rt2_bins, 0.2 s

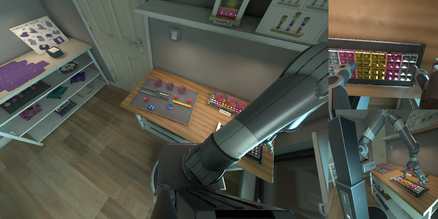R 242 -432 71, 0 0 -100, -46 -89 1, 131, tips 0 -79 176, 30 121 160, 0 75 178, -30 124 157. Camera 8 156 824, 53 0 -85, 1 -100 0

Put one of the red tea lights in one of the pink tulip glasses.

0 145 162 128 128 128 130 63 128 131 128 128 128 128 128 121 128 128 128 128
